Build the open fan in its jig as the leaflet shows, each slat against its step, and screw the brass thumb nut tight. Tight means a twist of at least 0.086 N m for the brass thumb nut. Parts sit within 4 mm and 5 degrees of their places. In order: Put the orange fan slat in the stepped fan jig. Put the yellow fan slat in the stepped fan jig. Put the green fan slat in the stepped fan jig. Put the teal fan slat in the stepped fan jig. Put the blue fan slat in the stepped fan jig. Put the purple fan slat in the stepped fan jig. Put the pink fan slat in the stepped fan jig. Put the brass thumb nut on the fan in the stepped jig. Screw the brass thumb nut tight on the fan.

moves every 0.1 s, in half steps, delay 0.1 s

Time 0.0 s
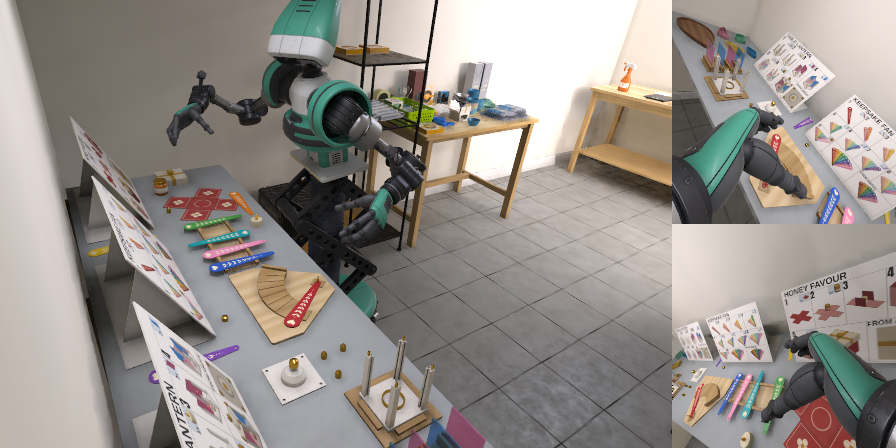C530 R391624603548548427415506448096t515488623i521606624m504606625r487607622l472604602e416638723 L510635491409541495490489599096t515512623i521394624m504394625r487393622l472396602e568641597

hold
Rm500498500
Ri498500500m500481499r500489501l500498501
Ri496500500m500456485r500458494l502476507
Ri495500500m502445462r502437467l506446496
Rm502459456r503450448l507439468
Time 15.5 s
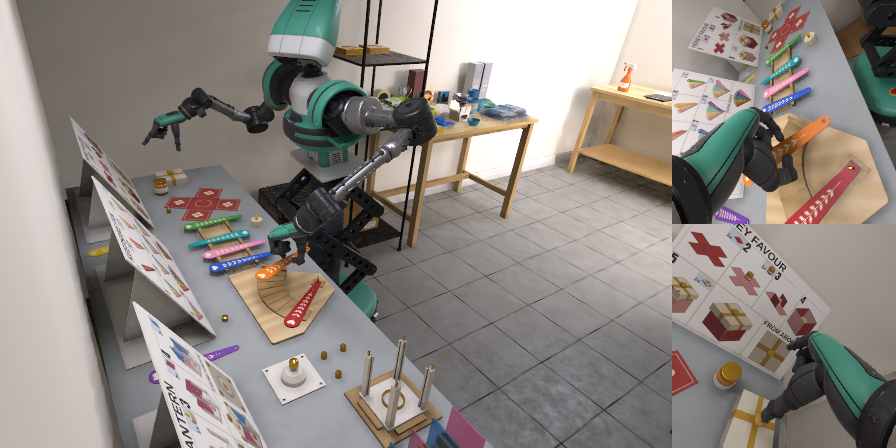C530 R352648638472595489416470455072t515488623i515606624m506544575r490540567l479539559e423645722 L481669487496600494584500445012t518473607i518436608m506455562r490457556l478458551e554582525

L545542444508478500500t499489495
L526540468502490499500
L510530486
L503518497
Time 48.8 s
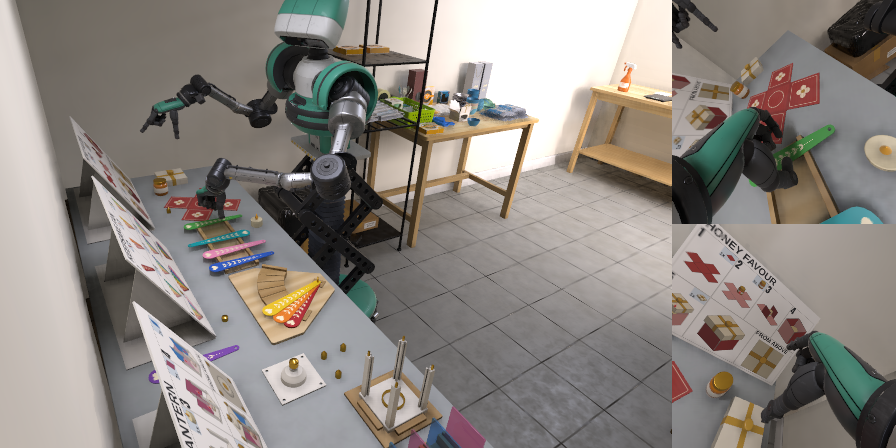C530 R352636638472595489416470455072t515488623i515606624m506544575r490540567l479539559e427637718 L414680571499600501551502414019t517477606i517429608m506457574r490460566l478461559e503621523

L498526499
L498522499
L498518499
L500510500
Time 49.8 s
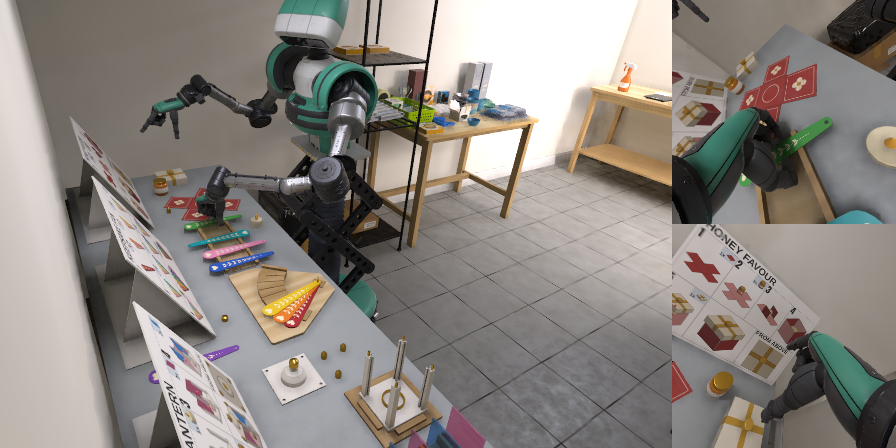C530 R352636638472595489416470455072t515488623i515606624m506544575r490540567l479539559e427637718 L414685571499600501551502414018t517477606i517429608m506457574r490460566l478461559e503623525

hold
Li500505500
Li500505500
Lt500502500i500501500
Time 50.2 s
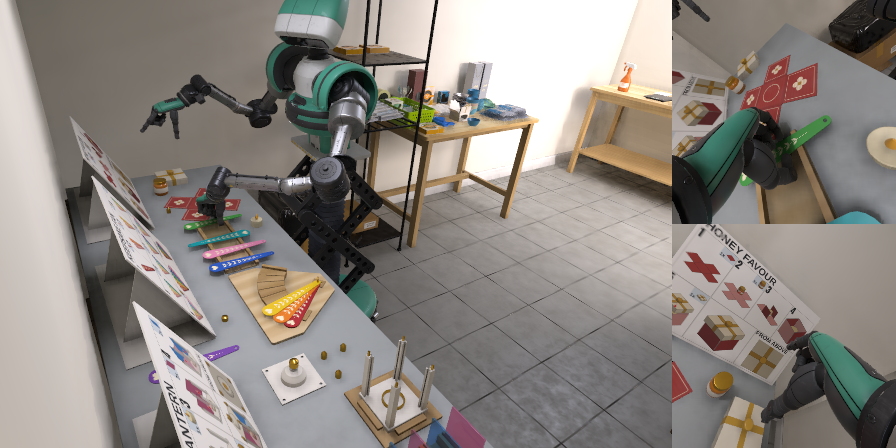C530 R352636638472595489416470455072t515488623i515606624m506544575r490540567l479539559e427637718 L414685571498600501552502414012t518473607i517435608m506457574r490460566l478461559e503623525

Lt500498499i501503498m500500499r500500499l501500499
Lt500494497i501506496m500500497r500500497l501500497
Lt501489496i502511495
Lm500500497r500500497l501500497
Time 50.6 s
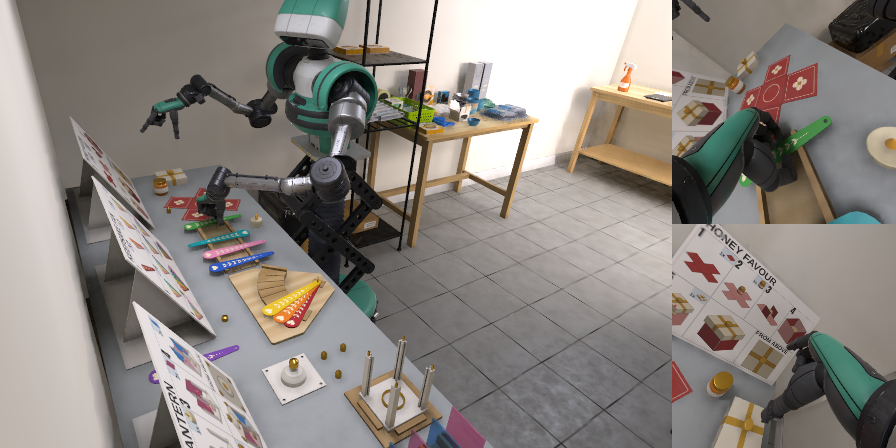C530 R352636638472595489416470455072t515488623i515606624m506544575r490540567l479539559e427637718 L414685571498600501552502414012t518473606i518435607m506457571r490460564l479461557e503623525

Lt500490496m500500497r500500497l501500498
Lm500500497l500500498
L500496500m500500497r500500497l500500498
L500492500
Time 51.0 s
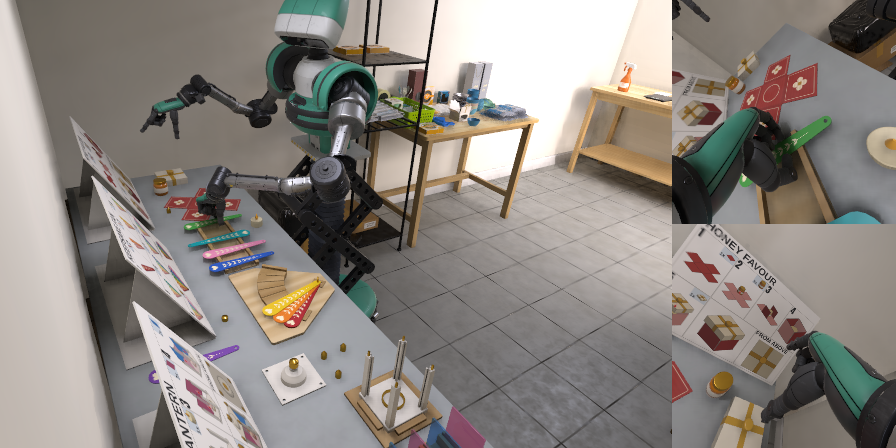C530 R352636638472595489416470455072t515488623i515606624m506544575r490540567l479539559e427637718 L414685571499600501552502414012t518473607i518435608m506457568r490460561l479461555e503623525

L501484498m500500497r500499497l500499498
L505474497
L514456494
L529440487501498504500m500499498r500499498l500499498
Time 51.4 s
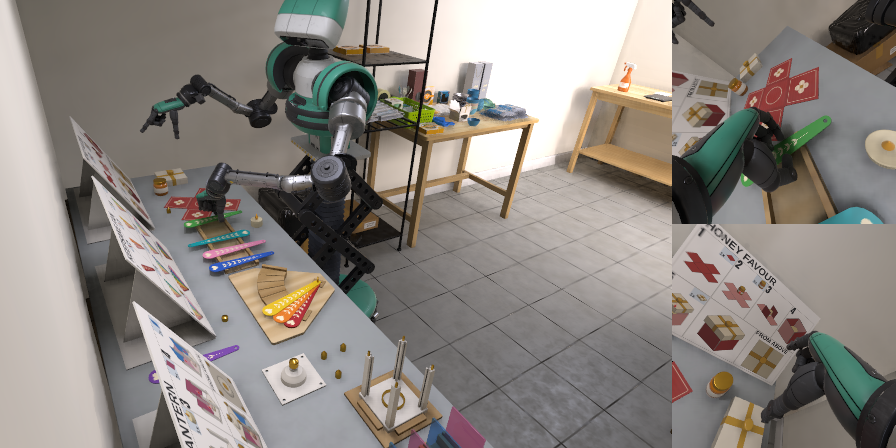C530 R352636638472595489416470455072t515488623i515606624m506544575r490540567l479539559e427637718 L415680571498600501552502414012t518473607i518435608m506457565r490459558l479460553e505621523

L554430472497498510500
L577430456496498515500
L591442437494498515500m500499499r499498499l500499500
L593460423493496510500
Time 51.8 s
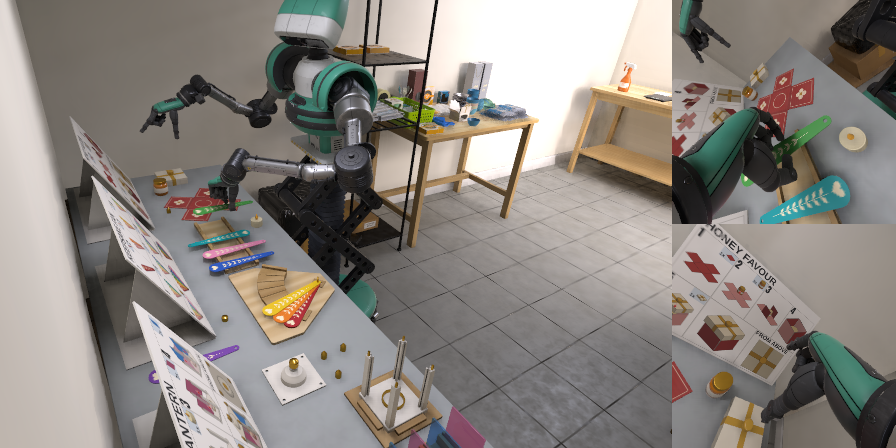C530 R352636638472595489416470455072t515488623i515606624m506544575r490540567l479539559e427637718 L429666561489599498553504415012t518473607i518435608m506455563r490458556l478459551e524607517

L586478410493496504500
L580492402494496498500
L577502397495496495500
L574508394495496495500
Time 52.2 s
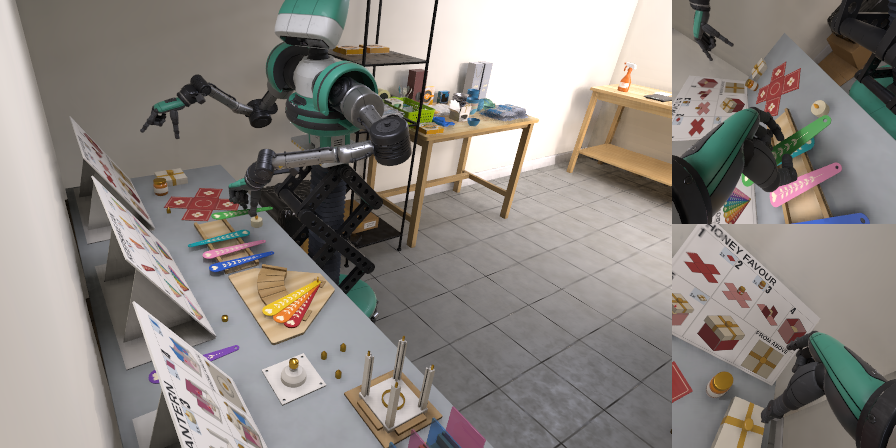C530 R352636638472595489416470455072t515488623i515606624m506544575r490540567l479539559e427637718 L447663541488599493556501417013t518473607i518435608m506455563r490457556l478458551e542587517

L572510394495496496500
L572512394492496498500
L570514393495498496500e520476512
L566516392497498495500
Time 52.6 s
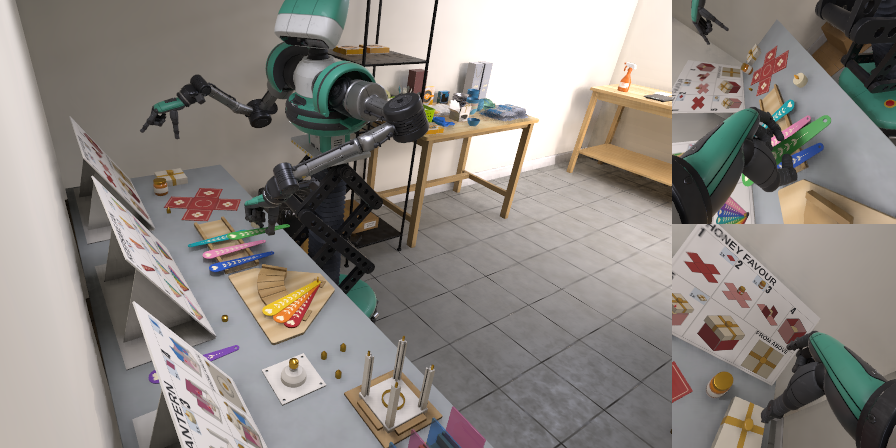C530 R352636638472595489416470455072t515488623i515606624m506544575r490540567l479539559e427637718 L462666518490599489558497418013t518473607i518435608m506455563r490457556l478458551e548577520

L565518390504496493500
L567522390510496493500
L562526393514498494500
L557532402514498496500
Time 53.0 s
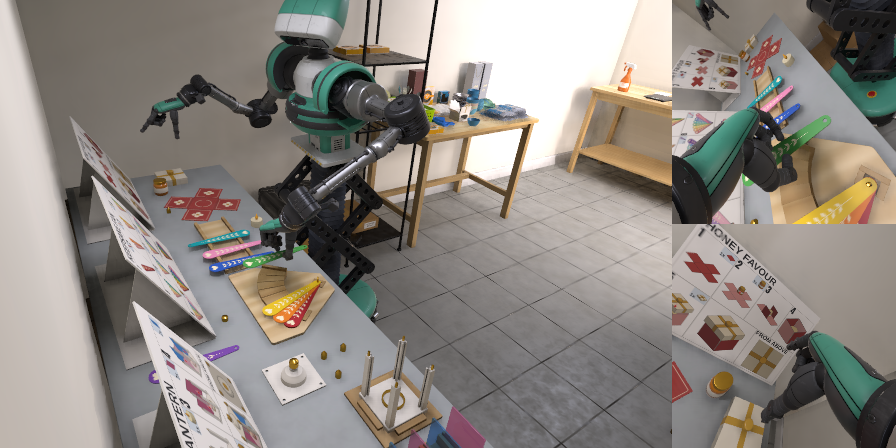C530 R352636638472595489416470455072t515488623i515606624m506544575r490540567l479539559e427637718 L475670495494600495560500420013t518473607i518435608m506455563r490457556l478458551e547581519

L541536429
L527534456
L514526479
L504516493
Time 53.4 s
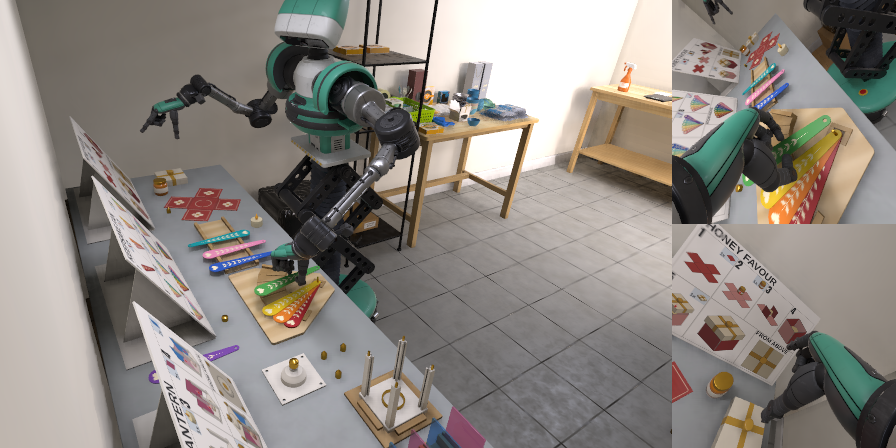C530 R352636638472595489416470455072t515488623i515606624m506544575r490540567l479539559e427637718 L482677484494600499560502420013t518473607i518435608m506455563r490457556l478458551e542588517

hold
hold
hold
L504502495497498497500
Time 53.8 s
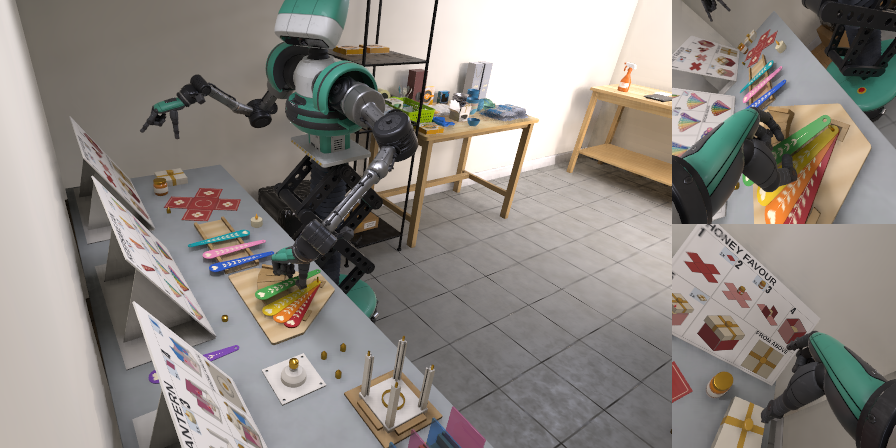C530 R352636638472595489416470455072t515488623i515606624m506544575r490540567l479539559e427637718 L482678484495600498560502420013t518473607i518435608m506455563r490457556l478458551e542589517

L507506490495498496500i501510496
L505510491494498498500
L503510497494498498500
L502506501
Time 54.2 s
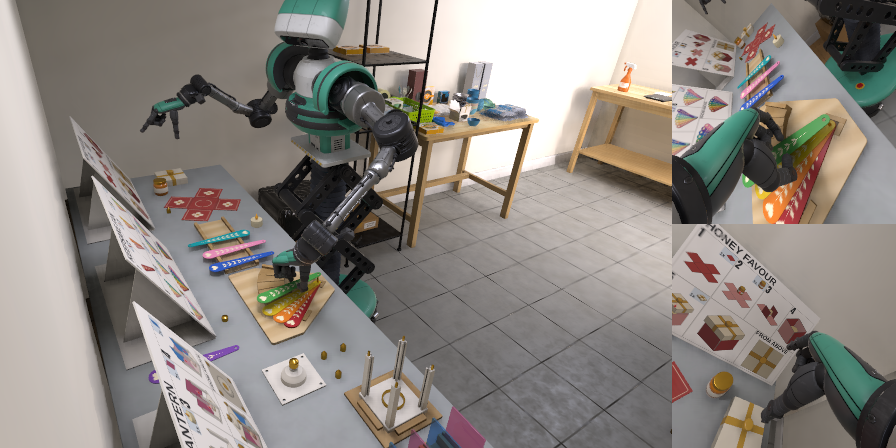C530 R352636638472595489416470455072t515488623i515606624m506544575r490540567l479539559e427637718 L483680482497600495561498421013t518473607i517435608m506455563r490457556l478458551e542589517

L500502500498498499500
hold
hold
L502500501502504501500
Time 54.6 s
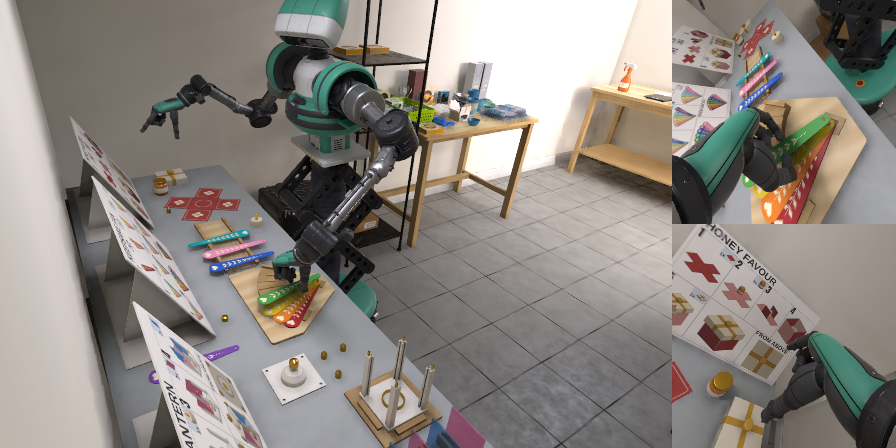C530 R352636638472595489416470455072t515488623i515606624m506544575r490540567l479539559e427637718 L483680482497600494562497422013t518473607i517435608m506455563r490457556l478458551e542589517

L502500501503506503500
hold
hold
hold
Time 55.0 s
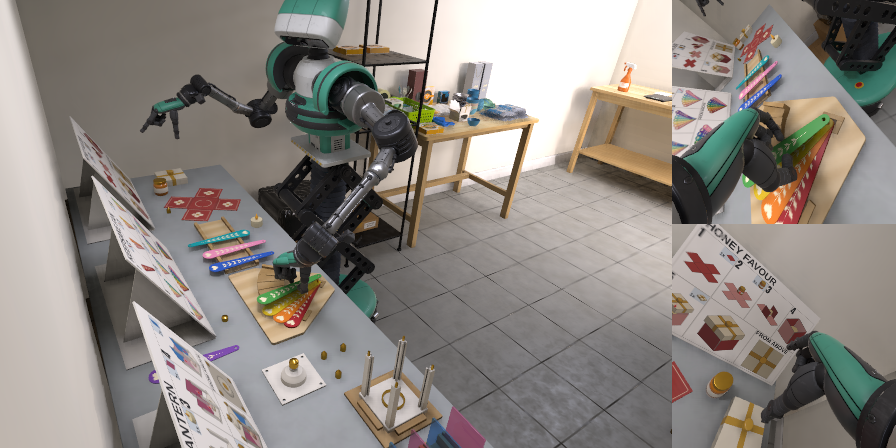C530 R352636638472595489416470455072t515488623i515606624m506544575r490540567l479539559e427637718 L483680482496600495560499420013t518473607i517435608m506455563r490457556l478458551e541590517

L499500502
L499502502
L499504502
L498506501
L498506499
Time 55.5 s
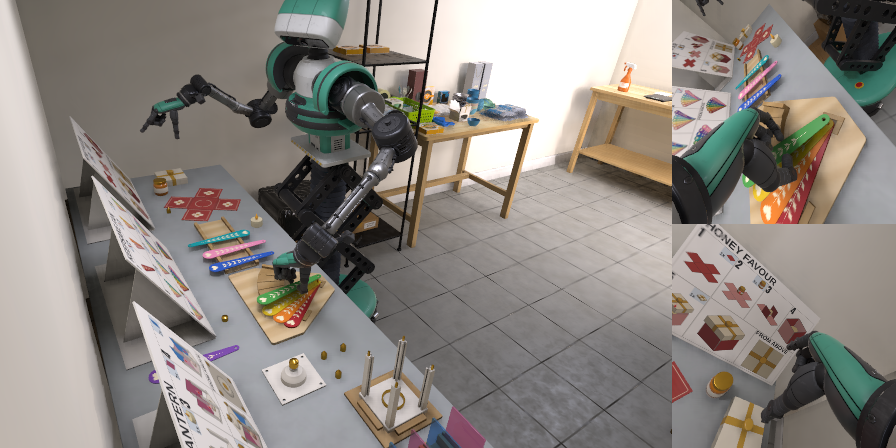C530 R352636638472595489416470455072t515488623i515606624m506544575r490540567l479539559e427637718 L483681482496600495560499420013t518473607i517435608m506455563r490457556l478458551e541590517

L498504499
hold
L499500502
L501500502
L504502501
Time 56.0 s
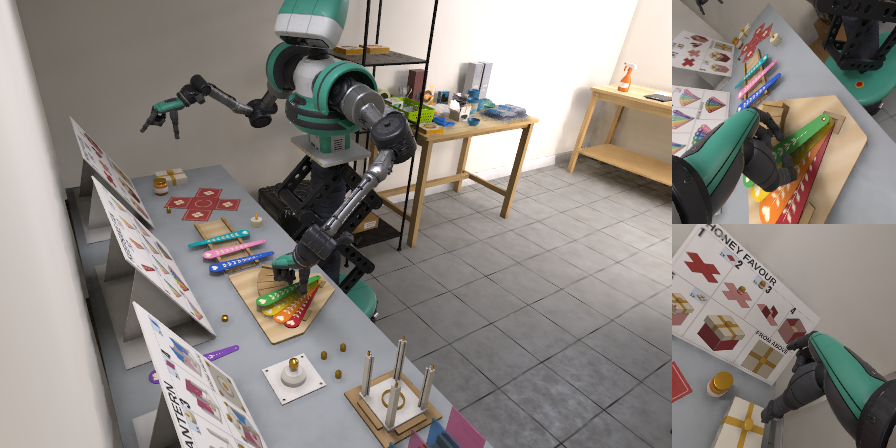C530 R352636638472595489416470455072t515488623i515606624m506544575r490540567l479539559e427637718 L482682482496600495560499420013t518473607i517435608m506455563r490457556l478458551e541590517

hold
L501500496
L501504498
L498508501
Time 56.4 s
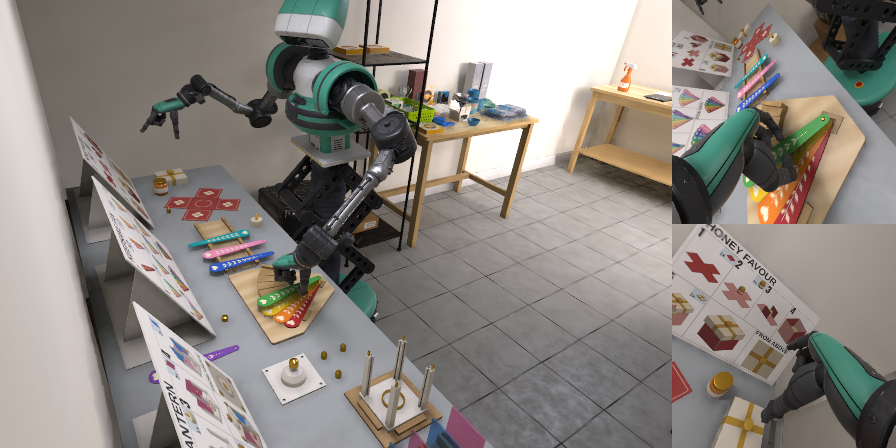C530 R352636638472595489416470455072t515488623i515606624m506544575r490540567l479539559e427637718 L483682482496600495560499420013t518473607i517435608m506455563r490457556l478458551e541591517

L499510502
L500510500
L500510500
L500512500
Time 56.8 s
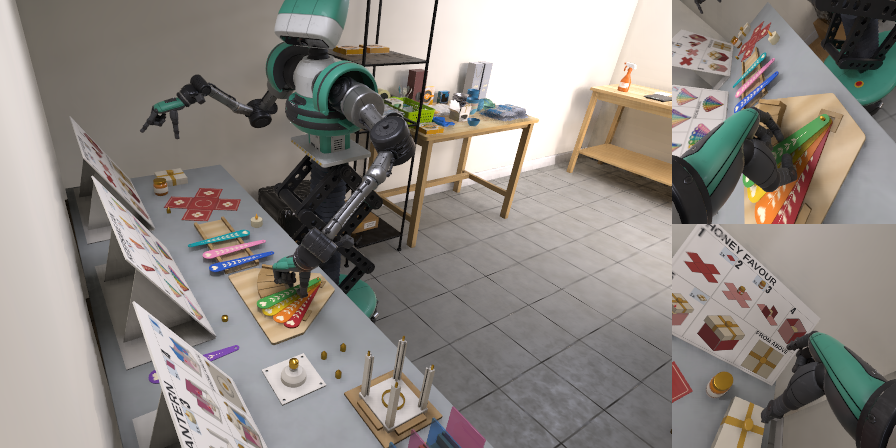C530 R352636638472595489416470455072t515488623i515606624m506544575r490540567l479539559e427637718 L483684482496600495560499420013t518473607i517435608m506455563r490457556l478458551e540592517

L500512500
L500498500
hold
hold
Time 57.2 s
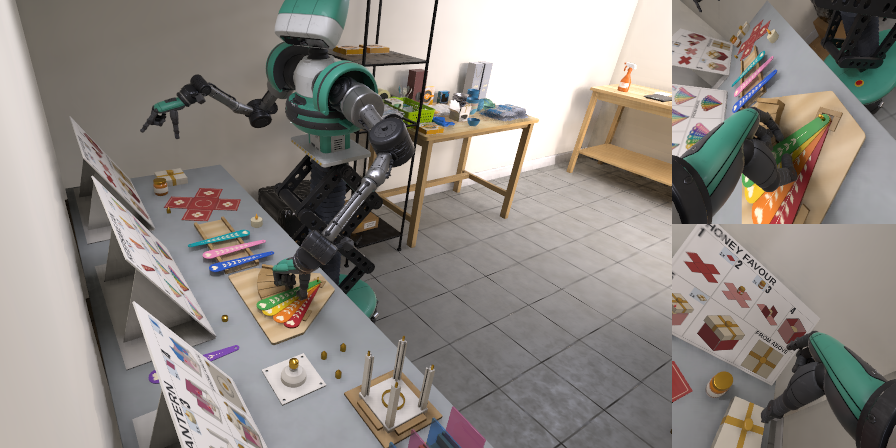C530 R352636639472595489416470455072t515488623i515606624m506544575r490540567l479539559e427637718 L483685482496600495560499420013t518473607i517435608m506455563r490457556l478458551e540593517

hold
hold
hold
L499500502500502500500
L499500502500504500500
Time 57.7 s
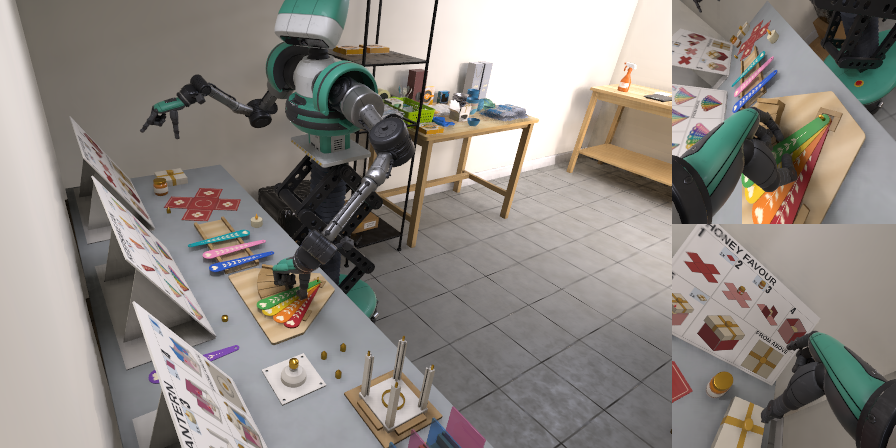C530 R352636638472595489416470455072t515488623i515606624m506544575r490540567l479539559e427637718 L483685482496600495560499420013t518473607i517435608m506455563r490457556l478458551e540593517

L498500501
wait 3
Lt500495498i501506498
Lt500499500i500501500
Lt500501500i500499500
Lt500502500i500498500
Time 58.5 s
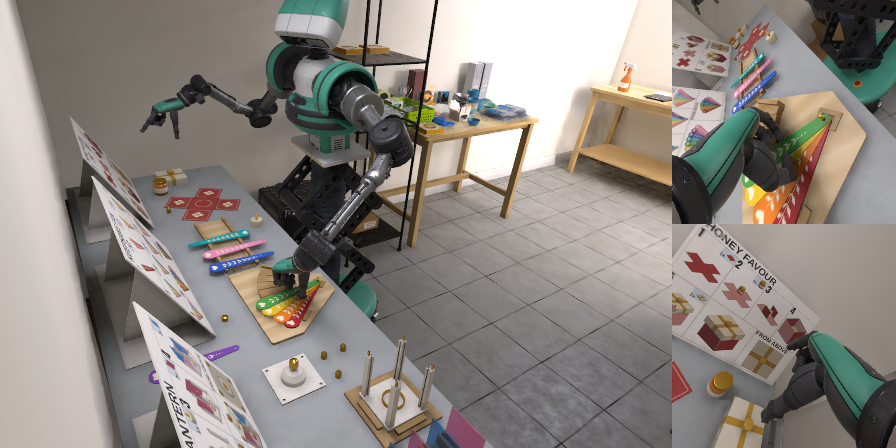C530 R352636638472595489416470455072t515488623i515606624m506544575r490540567l479539559e427637718 L482685483496600495559499419013t518473607i517435609m506455563r490457556l478458551e539593517

Lt500503501i500497500
Lt499505500i499494499m500501503r500501502l500501502
Lt499503499m500502507r500501504l500501503
Lt499502499m500502507r501503505l501502505
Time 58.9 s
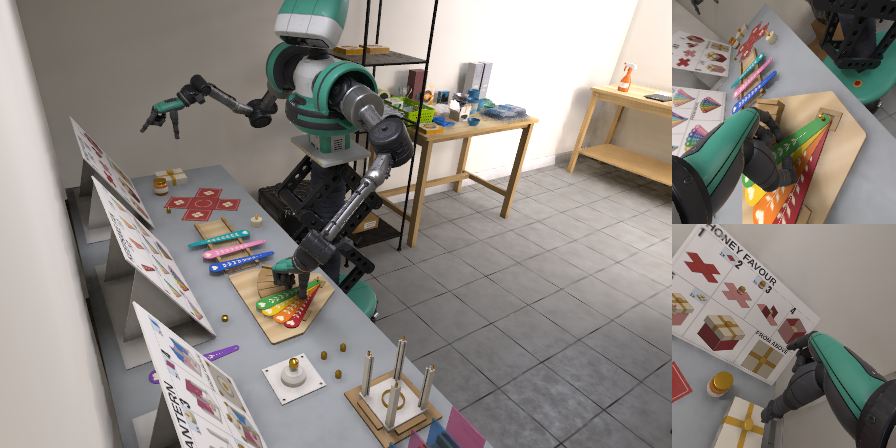C530 R352636638472595489416470455072t515488623i515606624m506544575r490540567l479539559e427637718 L482685483496600495559499419019t517477607i517430608m506456564r490458557l478459552e539593517

Lm500500507r500501506l501501503
Lm500499505r500500504
L500496500i500501500r500500504l500500502
L500494500m500500502r500500502
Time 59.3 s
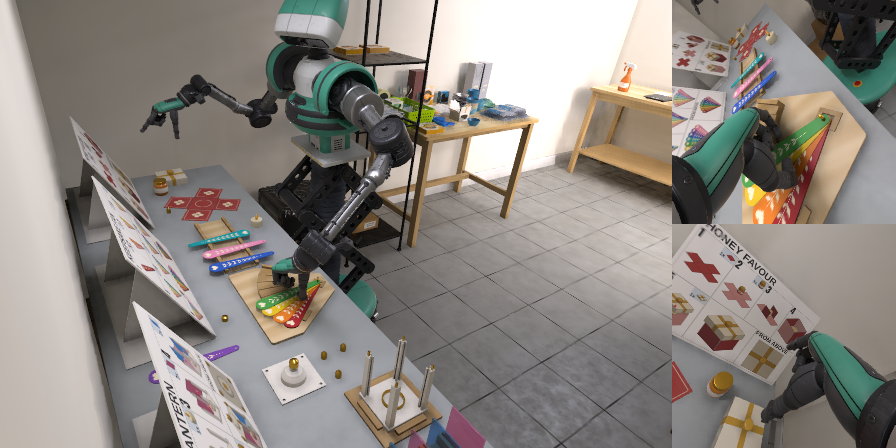C530 R352636638472595489416470455072t515488623i515606624m506544575r490540567l479539559e427637718 L482685482496600495559499419020t516478606i517428608m506456573r490459563l478460556e539593517

L500488500r500500502
L500482500r500500501l500500502
L502474501
L502468501
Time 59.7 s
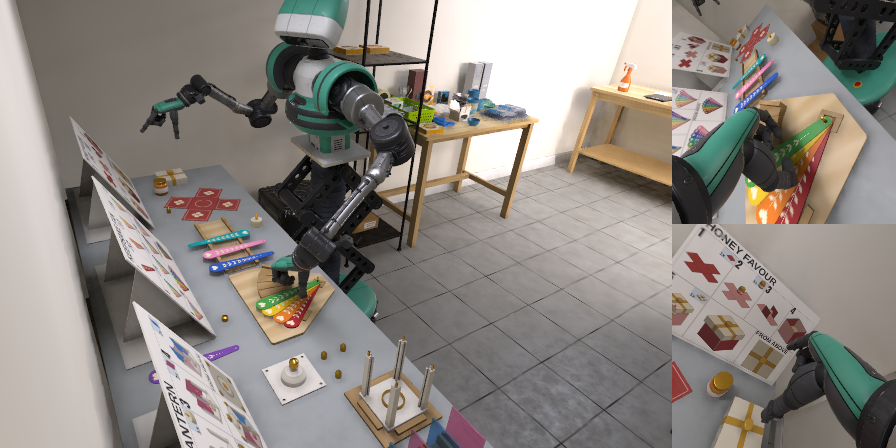C530 R352636638472595489416470455072t515488623i515606624m506544575r490540567l479539559e427637718 L482682482496600495559499419020t516478606i517429608m506456574r490459566l478460558e541591517

L500474500l501501501
L500488500
hold
hold
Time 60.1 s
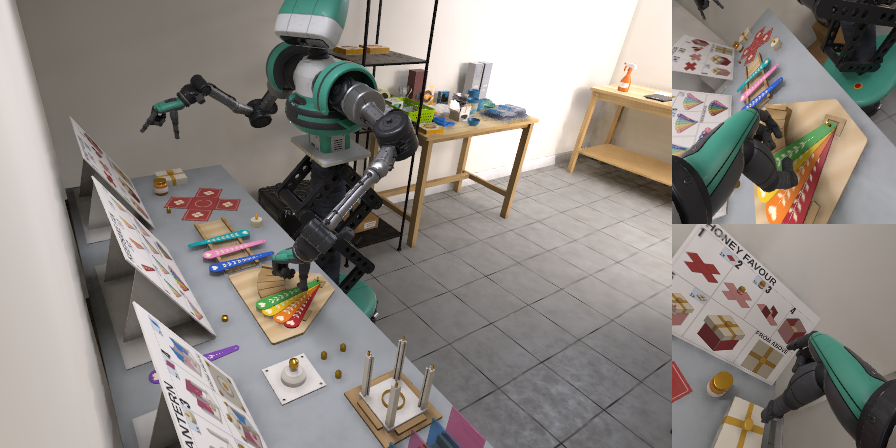C530 R352636638472595489416470455072t515488623i515606624m506544575r490540567l479539559e427637718 L482678483496600495559499419020t516478606i517429608m506457574r490460566l479461560e542589517

hold
L498490501
L491478502
L466458501
L441442504500498500500
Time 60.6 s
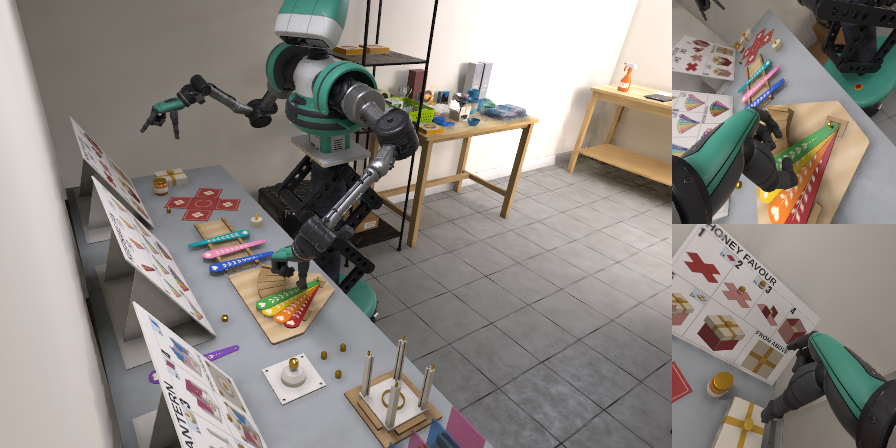C530 R352636638472595489416470455072t515488623i515606624m506544575r490540567l479539559e427637718 L481675483496600495559499419020t516478606i517429608m506457574r490460566l479461560e542588517

L421434507502484501500
L410436508501466502500
L412444510501448504500
L420454512503434505500
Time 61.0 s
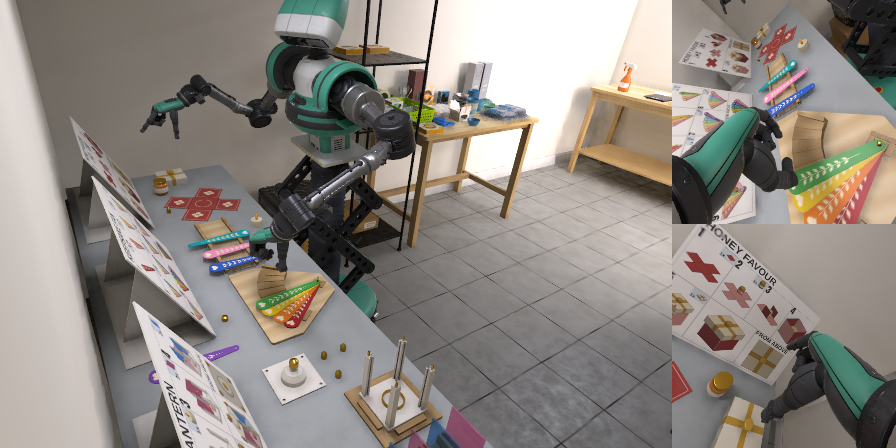C530 R352636638472595489416470455072t515488623i515606624m506544575r490540567l479539559e427637718 L464662484496600495571499430020t516478606i517429608m506457574r490460566l479461560e541587517

L429462517503428505500
L433470523503428503500
L442480529503430503500
L449490533503434505500
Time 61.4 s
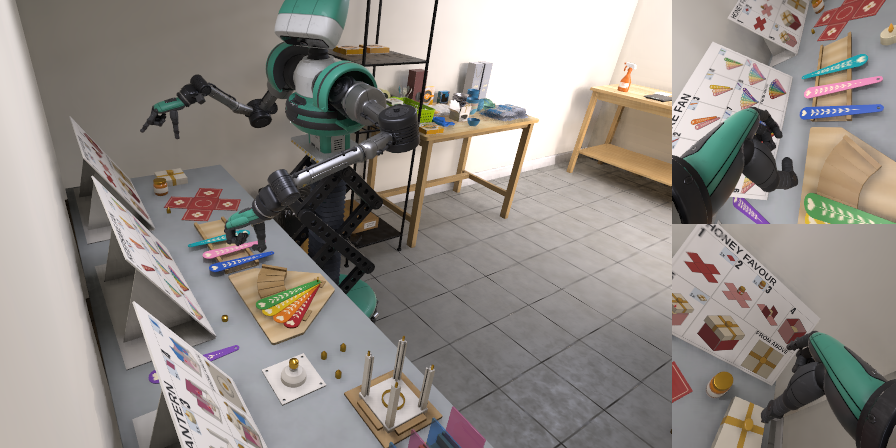C530 R352636638472595489416470455072t515488623i515606624m506544575r490540567l479539559e427637718 L449655488497600495597501474020t516478606i517429608m506457574r490460566l479461560e544583518

L458498538503438505500
L466504540501442502500
L471510544501444502500
L479518546503442503500
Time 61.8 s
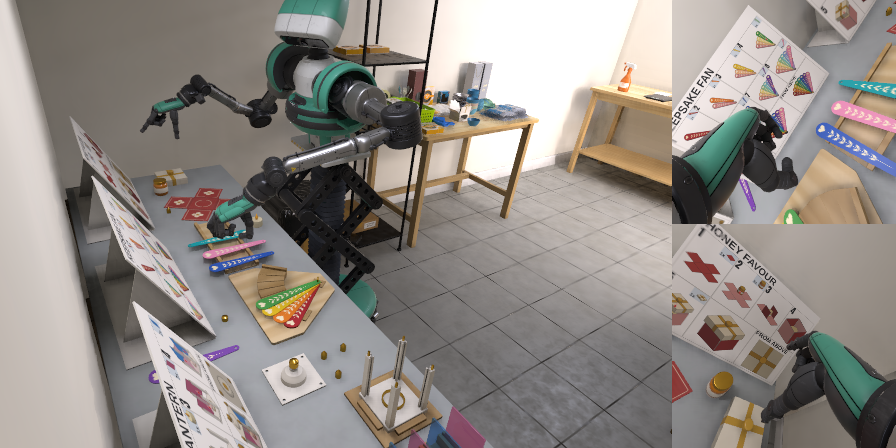C530 R352636638472595489416470455072t515488623i515606624m506544575r490540567l479539559e427637718 L440655496498600496598503519020t516478606i517429608m506457574r490460566l479461560e544583518

L483522545503440503500
L486526548501436502500
L487530552502430501500
L487532554502426501500
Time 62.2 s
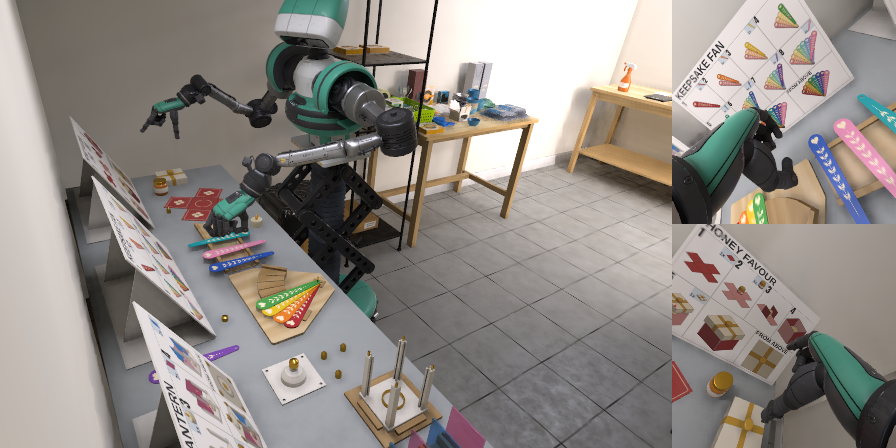C530 R352636638472595489416470455072t515488623i515606624m506544575r490540567l479539559e427637718 L437660507498600497580504560020t516478606i517429608m506457574r490460566l479461560e539591517

L486532556502426501500e433584495
L484530558502426501500e418590504
L479530559500426500500e407596513
L476532562501426498500e397596527
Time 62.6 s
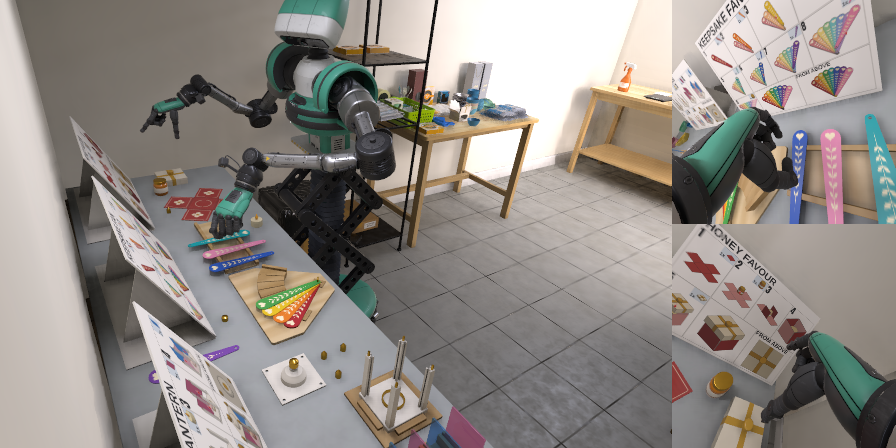C530 R352636638472595489416470455072t515488623i515606624m506544575r490540567l479539559e427637718 L434666519497600498538503592020t516478606i517429608m506457574r490460566l479461560e523609517

L472528563503428497500
L471522558503436497500
L471518550501448496500e405530527
L470512546501456496500e401468499
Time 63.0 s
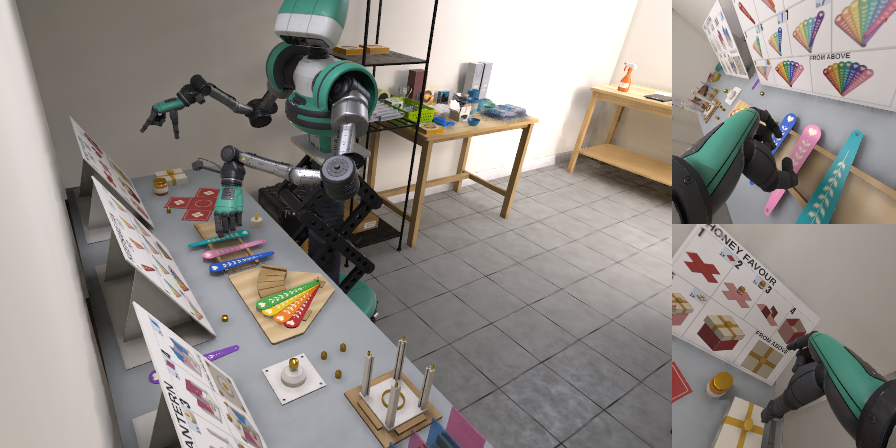C530 R352636638472595489416470455072t515488623i515606624m506544575r490540567l479539559e427637718 L428671531499600498490501599020t516478606i517429608m506457574r490460566l479461560e502623525

L468514541501456498500e398438494
L466524540501448498500e399448513
L468530539502452499500e416474526
L481524524502472499500e452494522
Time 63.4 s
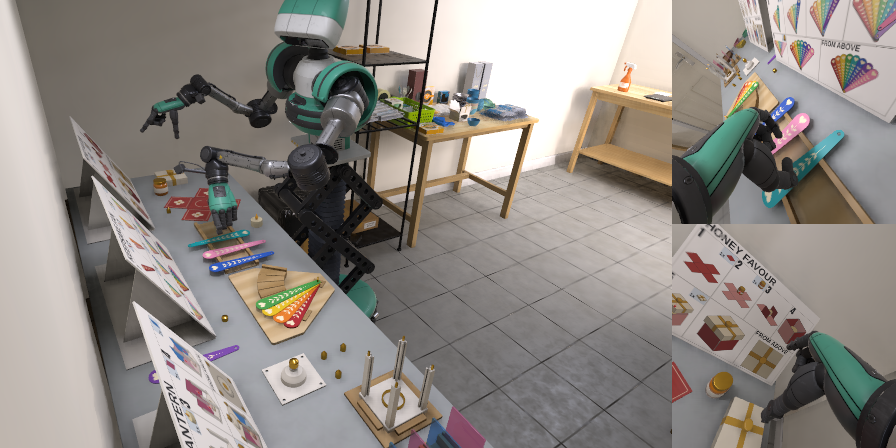C530 R352636638472595489416470455072t515488623i515606624m506544575r490540567l479539559e427637718 L421676540501600498456502590020t516478606i517429608m506457574r490460566l479461560e482613527

L493516509500490500500
hold
hold
hold
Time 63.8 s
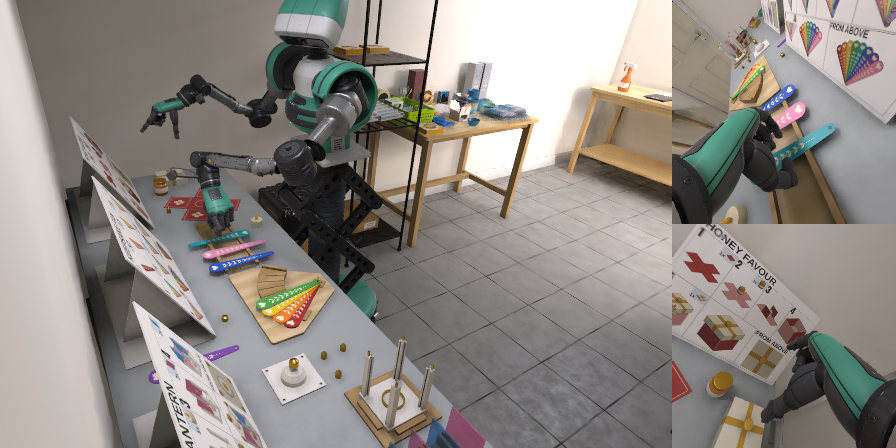C530 R352636638472595489416470455072t515488623i515606624m506544575r490540567l479539559e427637718 L420679542501600498449502586020t516478606i517429608m506457574r490460566l479461560e480614528

hold
L499512496
L500522494502498501500
L500526494
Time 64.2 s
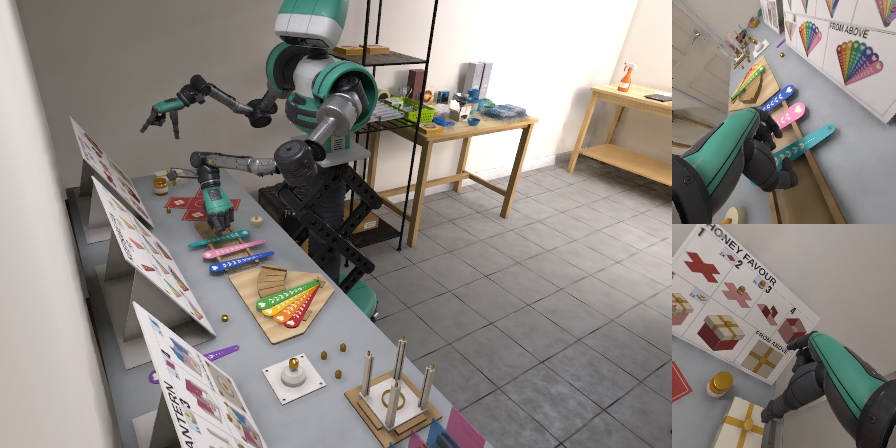C530 R352636638472595489416470455072t515488623i515606624m506544575r490540567l479539559e427637718 L419680541501600498449502586020t516478606i517429608m506457574r490460566l479461560e480615529

L499524498
L500520500
L500512500500500500500
hold
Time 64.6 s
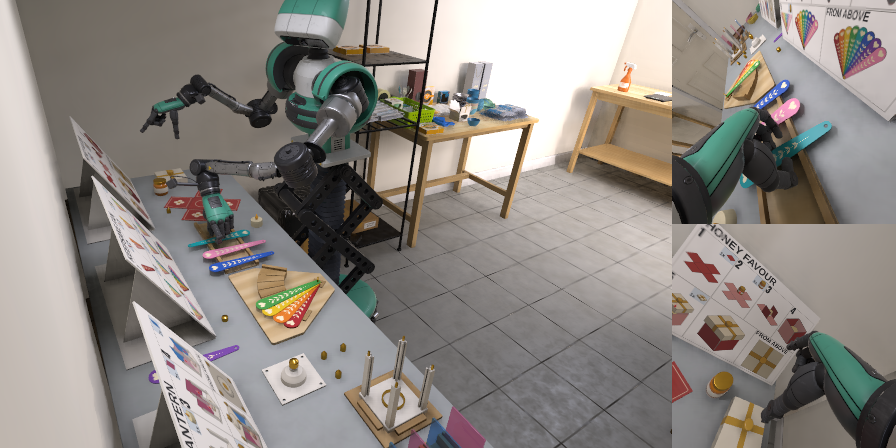C530 R352636638472595489416470455072t515488623i515606624m506544575r490540567l479539559e427637718 L419685541501600499448501586020t516478606i517429608m506457574r490460566l479461560e480616530

hold
hold
Lt501495500i501505500
L499500502498500499500
Li501505500
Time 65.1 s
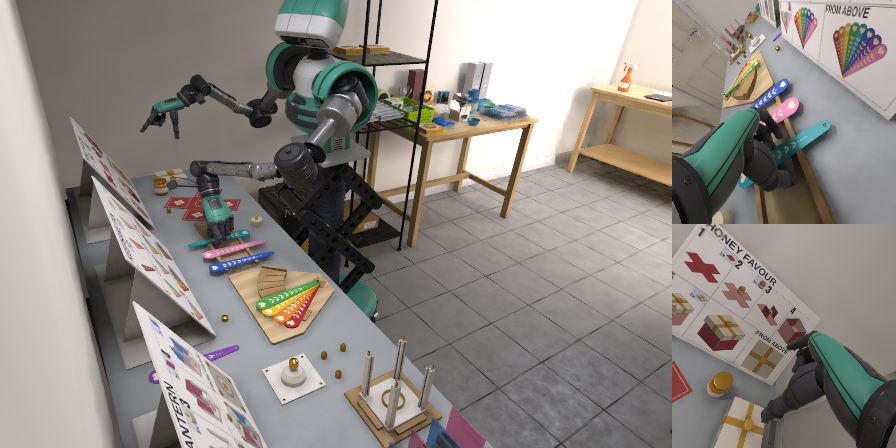C530 R352636638472595489416470455072t515488623i515606624m506544575r490540567l479539559e427637718 L419685541501600499448502586015t517474606i517433608m506457574r490460566l479461560e480616530

Lt500498500i500505500
Li500505500
Lt500502500i500501500
Lt500498498i501503498m500500499r500500499l500500499
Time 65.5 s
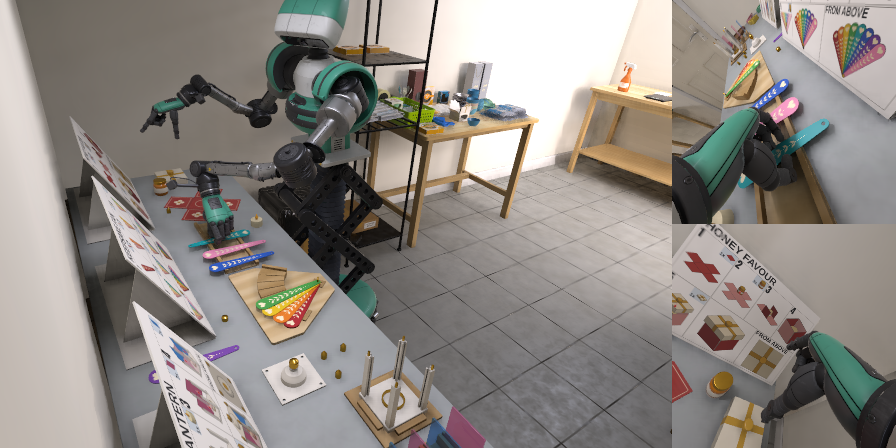C530 R352636638472595489416470455072t515488623i515606624m506544575r490540567l479539559e427637718 L419685541501600498448502586012t517474607i518436608m506457574r490460566l479461560e479616530

Lt500493497i501506496m500500497r500500497l500500497
Lt501489496i502511495l501500497
Lm500500497r500500497
Lm500500497r500500497l501499497
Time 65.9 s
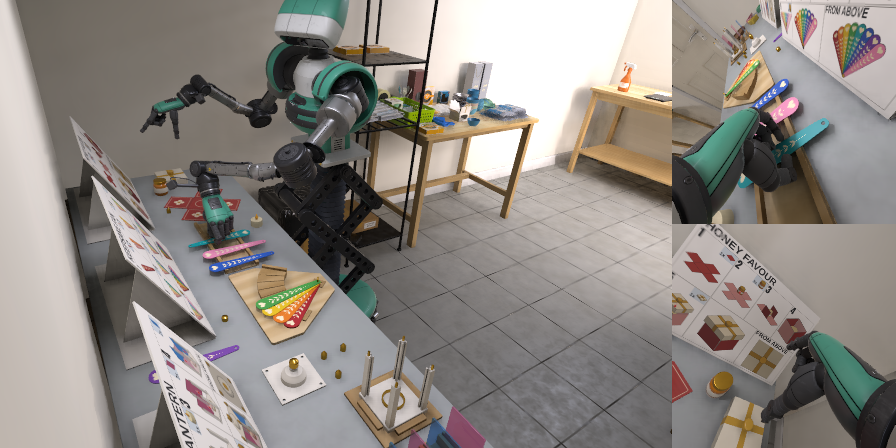C530 R352636638472595489416470455072t515488623i515606624m506544575r490540567l479539559e427637718 L419685541501600498448502586012t518473607i518436608m506456571r490460563l479461557e479616530

L500496500m500500497
L500492500m500500497r500500497l500500498
L502484499m500500497r500500497l500500498
L505472495500504500500
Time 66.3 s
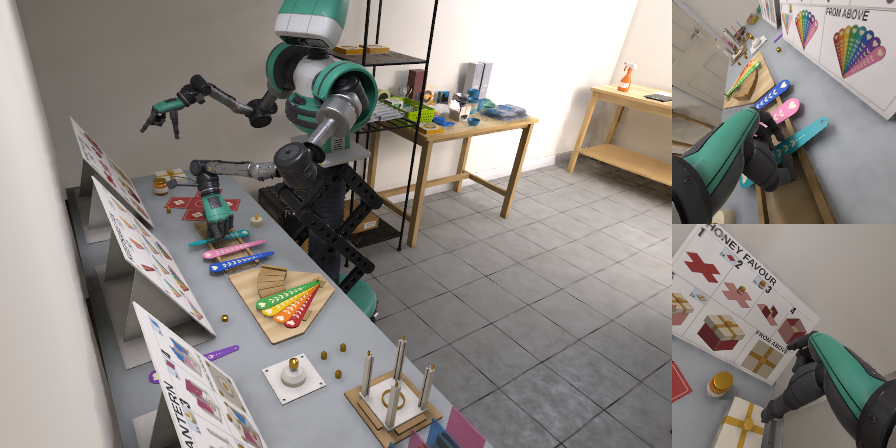C530 R352636638472595489416470455072t515488623i515606624m506544575r490540567l479539559e427637718 L419684541501600498448502586012t518473607i518436608m506456567r490460559l479460554e480616530

L512454489499516502500m500500497r500499498l500499498
L522436481499532504500
L532426474493550509500e568444445
L540424468490564512500m500499498r499499499l500499499
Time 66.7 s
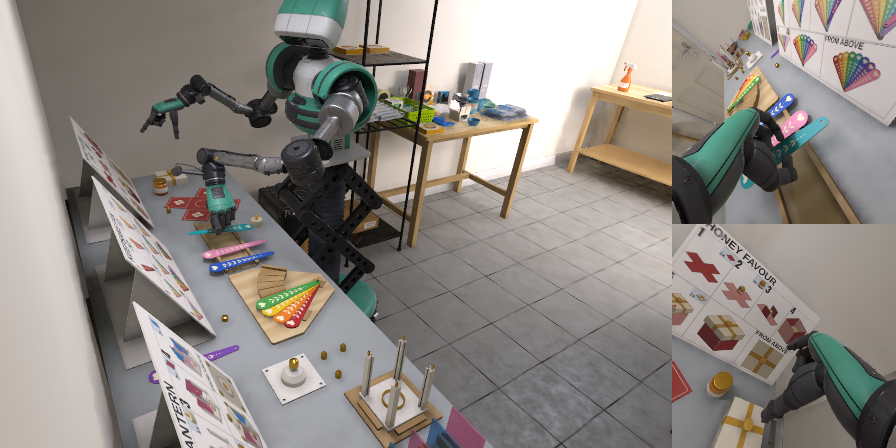C530 R352636638472595489416470455072t515488623i515606624m506544575r490540567l479539559e427637718 L423671537497600496469502595012t518473607i518436608m506456564r490459558l479459552e489608521

L545428465486572513500
L548434464483574510500
L547442466481574507500r500499499
L545446465480572503500
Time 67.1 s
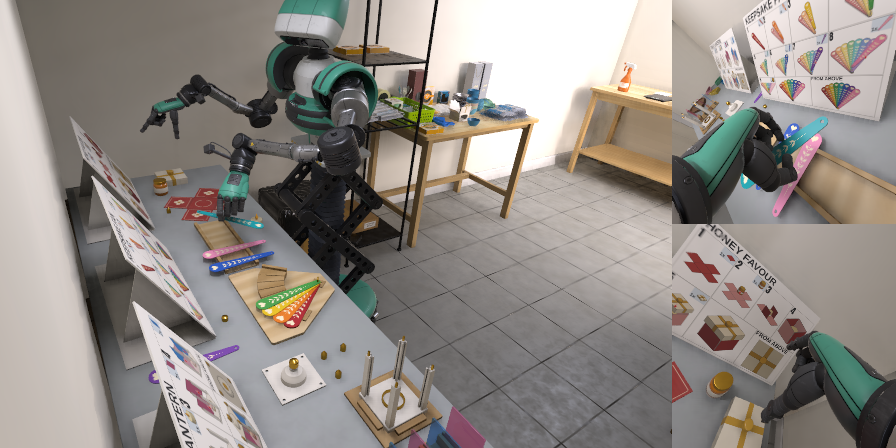C530 R352636638472595489416470455072t515488623i515606624m506544575r490540567l479539559e427637718 L433657529485598490521513597012t518473607i518436608m506455563r490458557l478459551e515596513

L546452461483572495500
L547456459484572491500
L549464458485574487500
L552472455485574485500
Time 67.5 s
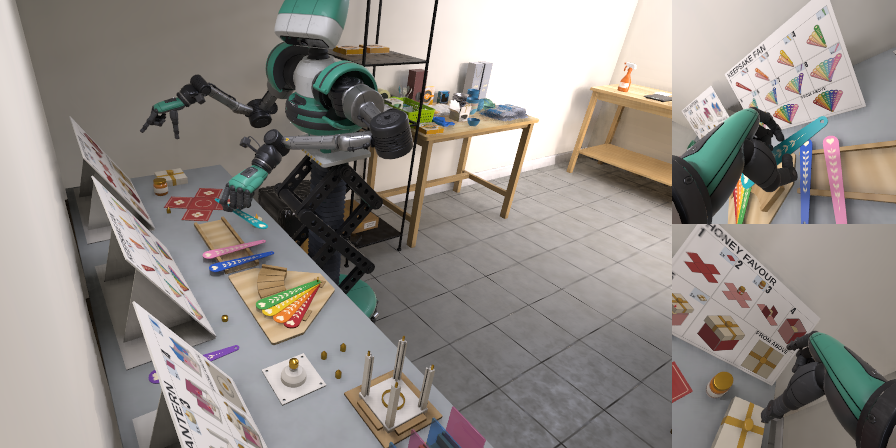C530 R352636638472595489416470455072t515488623i515606624m506544575r490540567l479539559e427637718 L441649522484598486563521575012t518473607i518436608m506455563r490458556l478459551e539587516

L555482453487572486500e604460567
L553490453489570487500e573458558
L543498458491558489500e541452537
L533504466492546491500e513452518
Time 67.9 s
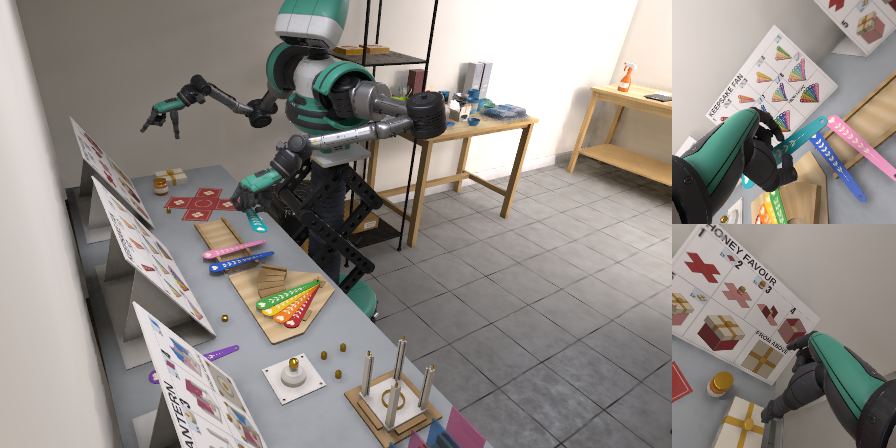C530 R352636638472595489416470455072t515488623i515606624m506544575r490540567l479539559e427637718 L453646512487598484595517526012t518473607i518436608m506455563r490458556l478459551e562575530

L527506470494540492500e496446507
L528510475496538493500e487448502
L526510474496534493500e487464501
L524512476496532493500e495500496
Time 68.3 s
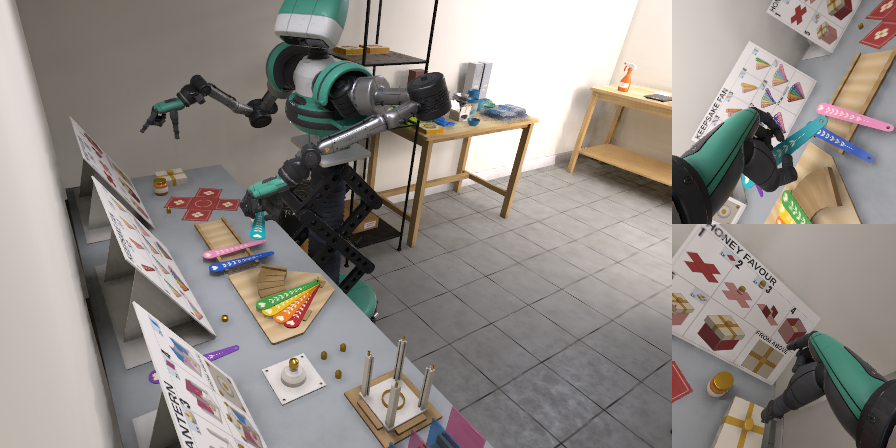C530 R352636638472595489416470455072t515488623i515606624m506544575r490540567l479539559e427637718 L459648506488598483599512498012t518473607i518436608m506455563r490458556l478459551e561565532

L523516477496534491500e504524495
L525516478496538491500
L533528472499550487500
L542540462502564484500
